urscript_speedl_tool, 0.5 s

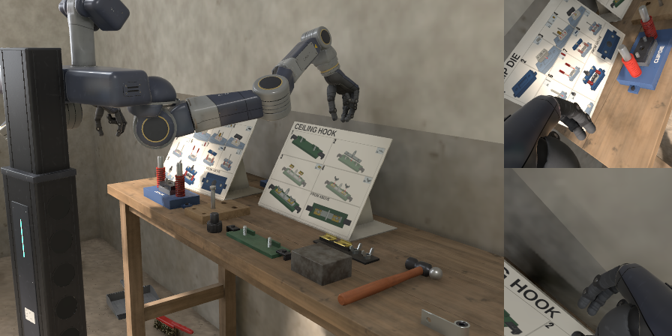R 263 222 1663, -2 96 -27, 81 17 56, 26, tips 15 25 125, 24 66 126, 6 66 126, -9 40 66, -21 39 60. L -518 325 2021, 0 100 0, -100 0 0, 46, tips 15 -16 124, 24 -77 125, 6 -77 125, -10 -40 66, -21 -39 60. Base. Camera 526, 0 22 98, 100 0 0

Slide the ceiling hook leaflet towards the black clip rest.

speedl(in_tool([-0.065, 0.011, 0.088, 0.06, -0.08, 0.00]), a=5) # right
rq_move(203) # right
set_thumb([0.000, 0.004, 0.002]) # right
set_index([0.000, 0.001, 0.000]) # right
set_middle([0.000, 0.001, 0.000]) # right
set_ring([0.000, 0.000, 0.002]) # right
set_little([0.000, 0.000, 0.000]) # right
speedl(in_tool([0.000, -0.001, 0.000, 0.00, 0.00, 0.00]), a=5) # left
rq_move(132) # left
set_thumb([0.000, 0.000, 0.000]) # left
set_index([0.000, 0.000, 0.000]) # left
set_middle([0.000, 0.000, 0.000]) # left
set_ring([0.000, 0.000, 0.000]) # left
set_little([0.000, 0.000, 0.000]) # left
set_base([0.000, 0.000, 0.000])
